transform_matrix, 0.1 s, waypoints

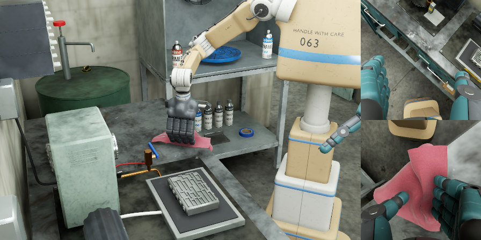R 259 -497 32, -14 -3 -99, 98 13 -14, 55, tips 0 -42 180, 43 39 183, 14 39 183, -14 39 183, -43 39 183. L 595 176 248, 53 -21 -82, -6 -98 21, 156, tips 0 97 180, 43 -93 183, 14 -93 183, -14 -93 183, -43 -93 183. Camera 1656 127 837, -82 -38 -44, -41 91 -2
right matrix: -0.134 0.981 -0.138 0.259 0.991 0.131 -0.029 -0.497 -0.010 -0.141 -0.990 0.032; gripper: 0.055; thumb: 0.000 -0.042 0.180; index: 0.043 0.039 0.183; middle: 0.014 0.039 0.183; ring: -0.014 0.039 0.183; little: -0.043 0.039 0.183
left matrix: 0.845 -0.060 0.532 0.595 0.061 -0.976 -0.208 0.176 0.532 0.208 -0.821 0.248; gripper: 0.156; thumb: 0.000 0.097 0.180; index: 0.043 -0.093 0.183; middle: 0.014 -0.093 0.183; ring: -0.014 -0.093 0.183; little: -0.043 -0.093 0.183

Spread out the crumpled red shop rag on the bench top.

right matrix: 0.017 0.988 -0.153 0.241 1.000 -0.017 0.006 -0.485 0.003 -0.153 -0.988 0.027; gripper: 0.056; thumb: 0.000 -0.043 0.180
left matrix: 0.845 -0.060 0.532 0.595 0.061 -0.976 -0.208 0.175 0.532 0.208 -0.821 0.248
